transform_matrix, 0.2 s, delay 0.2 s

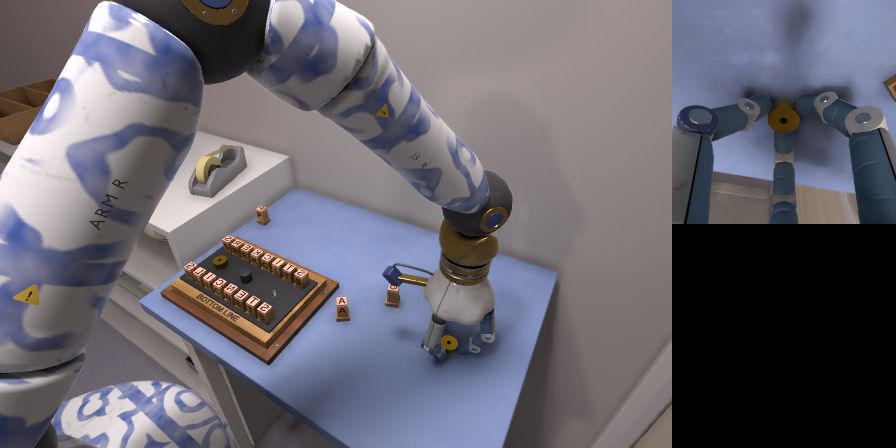R 502 -175 15, 0 0 -100, 97 -25 0, 23, tips 0 -20 147, 17 10 147, -16 9 147. Base. Camera 131 -263 510, 64 49 -60, 57 -82 -6
matrix: 0.246 0.969 -0.003 0.502 0.969 -0.246 -0.003 -0.175 -0.003 -0.002 -1.000 0.015; gripper: 0.023; thumb: 0.000 -0.020 0.147; index: 0.017 0.010 0.147; middle: -0.016 0.009 0.147
base: 0.000 0.000 0.000

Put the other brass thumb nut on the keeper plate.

matrix: 0.237 0.971 -0.003 0.499 0.971 -0.237 -0.002 -0.164 -0.003 -0.003 -1.000 0.038; gripper: 0.006; thumb: 0.000 -0.012 0.143; index: 0.006 0.003 0.141; middle: -0.007 0.005 0.142
